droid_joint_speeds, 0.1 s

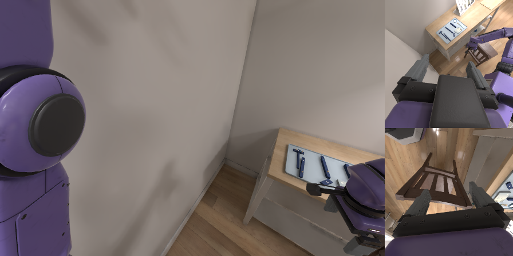R joints 155 70 35 126 63 116 -83, 397 -336 228, 0 -20 -98, 100 -1 0, 94. L joints 163 -10 -23 12 121 -140 16, 401 40 789, 44 -61 -65, -89 -39 -23, 94. Torso joints 736. Base. Head 17 34. Camera 136 27 670, 79 24 -56, 30 -95 0

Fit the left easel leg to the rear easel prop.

[-0.04, -0.04, 0.03, -0.02, 0.03, -0.03, 0.02, 0.00, -0.02, 0.01, -0.01, 0.01, 0.00, 0.00, -0.02, 0.00, 0.000, 0.121, -0.002, -0.46, 0.00, 0.00]
